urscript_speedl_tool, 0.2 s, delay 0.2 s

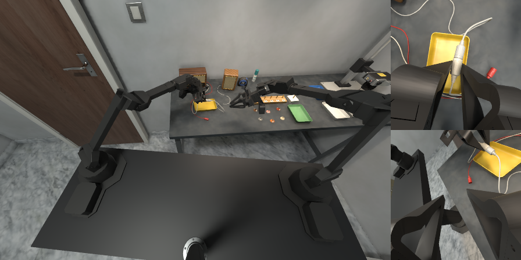R 197 526 537, -79 61 1, 25 31 92, 37. L 58 605 661, 45 88 17, 4 18 -98, 14. Camera 696, 0 82 58, 100 0 0

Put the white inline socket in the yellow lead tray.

speedl(in_tool([-0.034, -0.054, -0.028, -0.44, -0.09, -0.33]), a=5) # right
rq_move(113) # right
speedl(in_tool([-0.069, -0.018, 0.098, -0.18, -0.05, -0.21]), a=5) # left
rq_move(240) # left
